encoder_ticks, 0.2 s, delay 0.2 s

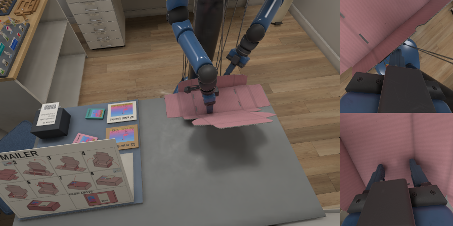R joints -13 -5 90 10 -84 -77, 393 -104 17, 0 17 -99, 100 -1 0, 62. L joints -40 -32 112 14 -54 -14, 244 25 49, 23 -43 -87, -76 -64 12, 0. Torso joints 796. Base. Camera 848 -333 761, -50 4 -86, 13 99 -2
1899,1996,3078,2157,1096,1171,62,1598,1688,3325,2202,1433,1887,0,796,0,0,2048

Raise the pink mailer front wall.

1902,1997,3056,2160,1113,1158,62,1711,1760,3320,2247,1343,1780,0,795,0,0,2048
